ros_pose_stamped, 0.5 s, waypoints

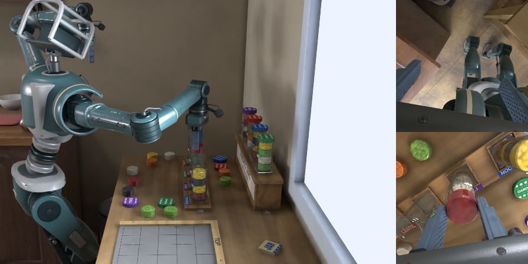R 424 -396 180, 1 0 -100, -75 -66 -1, 43. L 241 258 414, 0 0 -100, 0 -100 0, 110. Base. Camera -446 -1796 761, 50 81 -31, 85 -52 2
right_pose: {position: {x: 0.4242, y: -0.3959, z: 0.1802}, orientation: {x: -0.912, y: 0.410, z: -0.003, w: 0.003}}
right_gripper: {position: 0.0427}
left_pose: {position: {x: 0.2405, y: 0.2576, z: 0.4139}, orientation: {x: 1.000, y: 0.000, z: 0.000, w: 0.000}}
left_gripper: {position: 0.1100}
base: {forward: 0.0000, left: 0.0000, turn_left: 0.000}

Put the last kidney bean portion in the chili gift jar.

right_pose: {position: {x: 0.4235, y: -0.3957, z: 0.1570}, orientation: {x: -0.912, y: 0.411, z: -0.004, w: 0.003}}
right_gripper: {position: 0.0406}
left_pose: {position: {x: 0.2403, y: 0.2575, z: 0.4135}, orientation: {x: 1.000, y: 0.000, z: 0.001, w: 0.000}}
base: {forward: 0.0005, left: 0.0001, turn_left: 0.000}
